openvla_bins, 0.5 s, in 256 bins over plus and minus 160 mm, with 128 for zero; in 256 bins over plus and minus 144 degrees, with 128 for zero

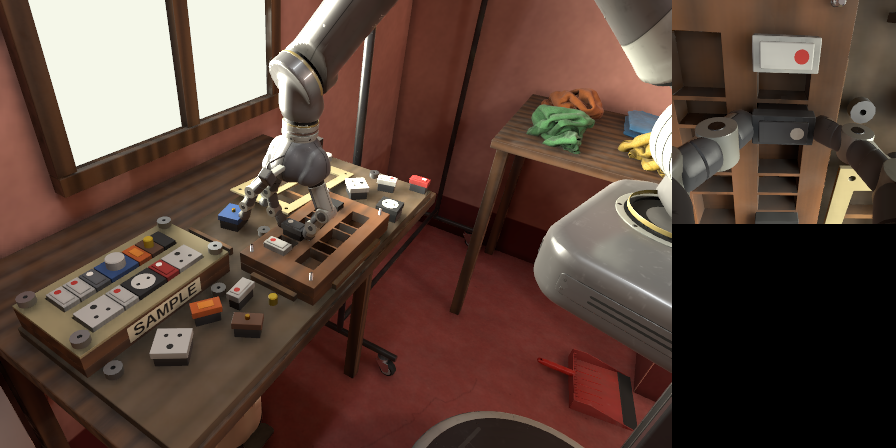R -77 -3 842, -10 81 57, -84 -37 38, 39, tips 0 -33 175, 30 95 176, 0 30 177, -30 95 176. Camera 566, 7 -82 -57

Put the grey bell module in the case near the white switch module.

128 129 129 128 128 128 41 128 123 129 128 128 128 128 134 131 128 128 128
